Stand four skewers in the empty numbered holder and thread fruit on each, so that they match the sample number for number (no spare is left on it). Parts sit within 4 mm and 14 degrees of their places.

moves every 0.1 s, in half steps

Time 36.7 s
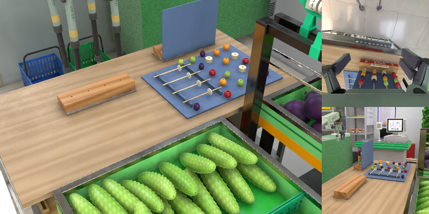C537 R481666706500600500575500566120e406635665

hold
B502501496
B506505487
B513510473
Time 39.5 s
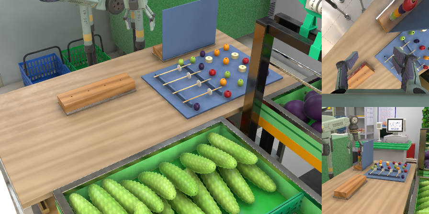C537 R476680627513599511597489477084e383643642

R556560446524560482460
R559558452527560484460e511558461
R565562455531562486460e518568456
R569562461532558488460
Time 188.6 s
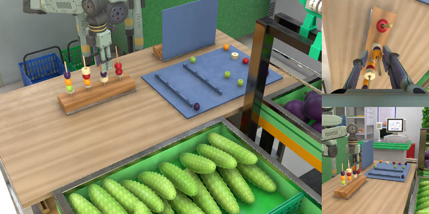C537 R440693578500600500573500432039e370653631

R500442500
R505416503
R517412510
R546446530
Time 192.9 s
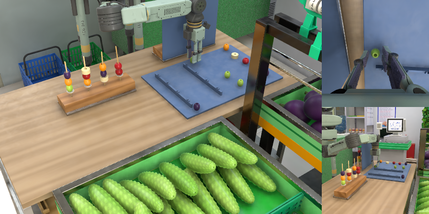C537 R531719634500600500560500420036e450653594

R500512500
R500508500
R500504500
hold
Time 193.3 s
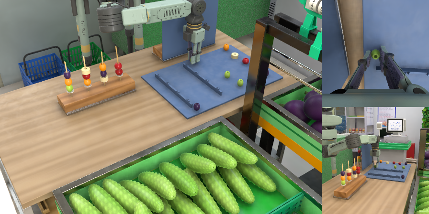C537 R531720634500600500560500420022e450654594

hold
hold
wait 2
R500476500
R497446497
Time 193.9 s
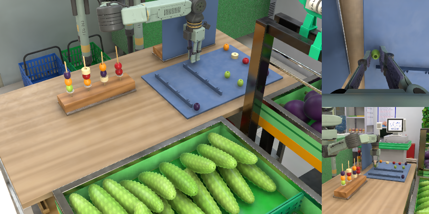C537 R531717634501600500560500420021e450654594

R483412490e479488503
R464396479e461496499
R435404459e429492501
R412422446e402484508
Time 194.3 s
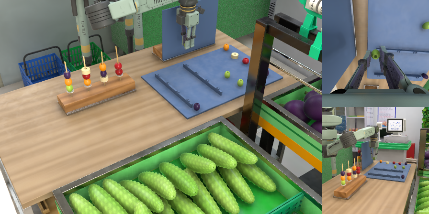C537 R524699630501600500560500420021e441651594

R399432438e384480517
R397438437
R395444436
R393448435
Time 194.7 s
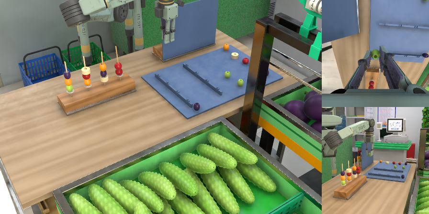C537 R499684615502600500560499420021e417650598

R390450432e393492546
R390454432e395474562
R389458431e399468572
R387464430e413484565
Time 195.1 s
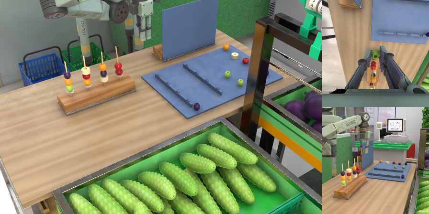C537 R476674601501600500560499420021e394647610

R387472430e423488566
R391478435e436490563
R409486445e454482558
R433494458e469484543
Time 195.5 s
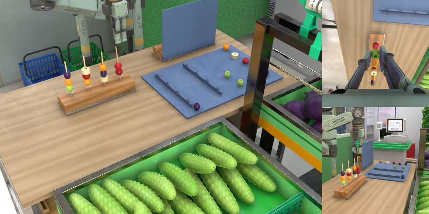C537 R455670588501600501560500420021e380645623

R463498476
R483500490
hold
R499502497499500502500
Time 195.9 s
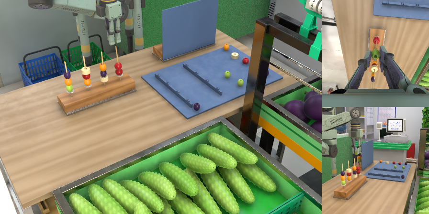C537 R451670586501600500560500420021e378644626

hold
R500500500
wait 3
R505502503
R511502505
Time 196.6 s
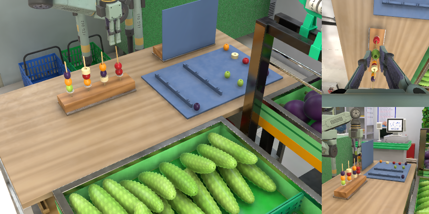C537 R451670586500600500560500420021e378644626

R511506505
R506510505
R503522503
R503532499
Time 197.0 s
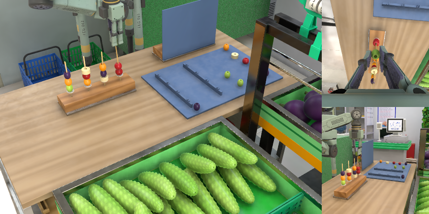C537 R453672587500600500560500420021e378645626

R513540495
R524544496
R519548498
R505548498
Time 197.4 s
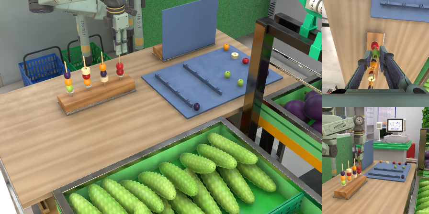C537 R457682587500600500560500420021e379648623

R492548503
R485544504
R488532503
R496516500500500500516
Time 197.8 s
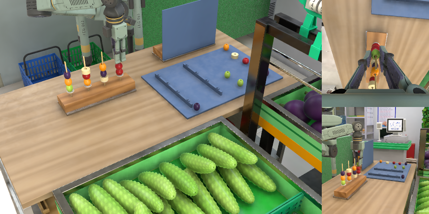C537 R454691587500600500560500420021e375653624

R500506500
hold
hold
hold
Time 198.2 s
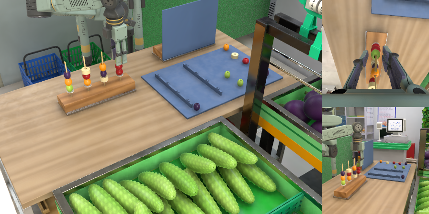C537 R455692587500600500560500420037e375654624

hold
R500472500
R502442501
R510420502
